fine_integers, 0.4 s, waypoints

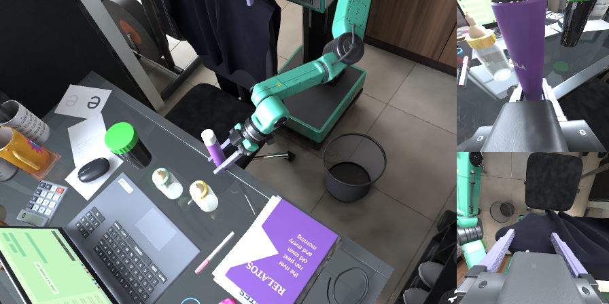R 390 12 1077, 0 0 -100, 0 -100 0, 80. L 760 169 832, 77 -40 -50, -46 -89 0, 33. Camera 955 602 1697, -25 -43 -87, -62 76 -20
39013,1197,107694,31414,1,-26,8000,75984,16930,83196,24615,-6014,14135,3293

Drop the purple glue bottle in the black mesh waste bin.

39084,1254,107667,31416,4,-15,8000,74317,18889,86806,24631,-6036,14140,2277
